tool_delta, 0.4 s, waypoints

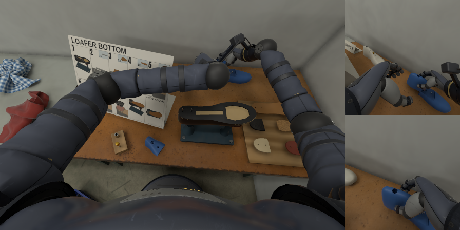R 239 488 583, -49 87 1, 3 0 100, 37, tips 15 20 124, 24 71 125, 6 72 125, -10 43 56, -22 42 51. L 165 392 466, 56 66 50, 66 0 -75, 70, tips 15 -4 124, 21 -89 125, 4 -89 125, -12 -90 122, -27 -92 108. Base. Camera 567, 0 86 51, 100 0 0

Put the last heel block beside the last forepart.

R496500506500500500486t504535488i498482495m500483494r500500500l500500500 L500500500500500500501t500500500m500501500r500500500l500500500
